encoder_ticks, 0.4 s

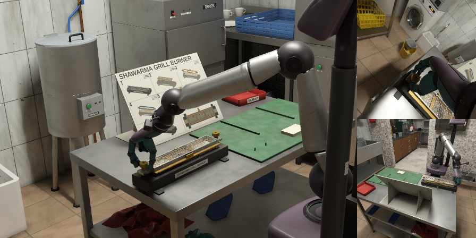R joints -36 18 2 93 -15 34 24, 500 326 90, -2 0 -100, 92 40 -2, 31, tips 15 24 125, 24 70 125, 6 70 125, -10 40 66, -21 39 59. Torso joints 478. Base. Camera -659 1035 751, 75 -55 -36, -60 -80 -5
1641,2254,2072,3107,1877,2439,2319,31,15,24,125,24,70,125,6,70,125,-10,40,66,-21,39,59,478,0,0,2048

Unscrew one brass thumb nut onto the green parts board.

1381,2369,1866,2955,1697,2789,3018,30,15,24,125,24,70,125,6,70,125,-10,40,66,-21,39,59,478,0,0,2048
